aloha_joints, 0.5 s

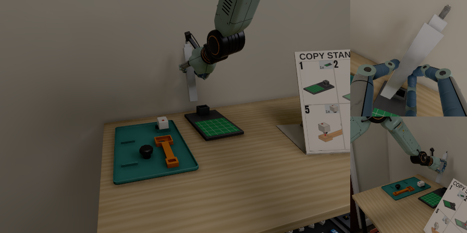R joints 6 45 92 -18 -28 104, 759 -46 199, 90 5 -44, 4 -100 -2, 22, tips 0 -28 147, 7 12 141, -7 12 141. Torso joints 305. Base. Camera -3 222 355, 89 -23 -39, -26 -96 -4
[0.104, 0.781, 1.612, -0.316, -0.482, 1.820, 0.15, 0.000, -0.028, 0.147, 0.007, 0.012, 0.141, -0.007, 0.012, 0.141, 0.305, 0.000, 0.000, 0.000]

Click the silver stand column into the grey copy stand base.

[0.218, 0.964, 1.615, -0.377, -1.008, 1.760, 0.05, 0.000, -0.002, 0.135, -0.003, -0.003, 0.131, 0.004, -0.003, 0.131, 0.305, 0.000, 0.000, 0.000]
